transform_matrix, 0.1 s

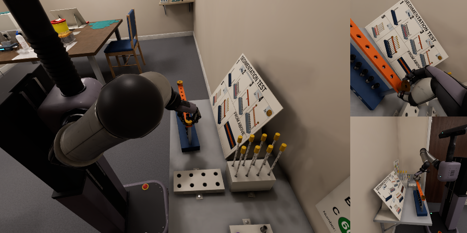R 384 5 971, 0 0 -100, 100 0 0, 20, tips 13 23 104, 22 56 106, 4 56 105, -8 35 48. Base. Camera 310 -466 1437, 4 74 -67, 99 -14 -9
matrix: -0.004 1.000 0.000 0.384 1.000 0.004 0.004 0.005 0.004 0.000 -1.000 0.971; gripper: 0.020; thumb: 0.013 0.023 0.104; index: 0.022 0.056 0.106; middle: 0.004 0.056 0.105; ring: -0.008 0.035 0.048
base: 0.000 0.000 0.000

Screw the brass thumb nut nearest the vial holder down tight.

matrix: 0.138 0.990 -0.004 0.384 0.990 -0.138 0.002 0.005 0.001 -0.004 -1.000 0.972; gripper: 0.006; thumb: 0.017 0.055 0.089; index: 0.017 0.036 0.098; middle: 0.004 0.041 0.098; ring: -0.008 0.036 0.047
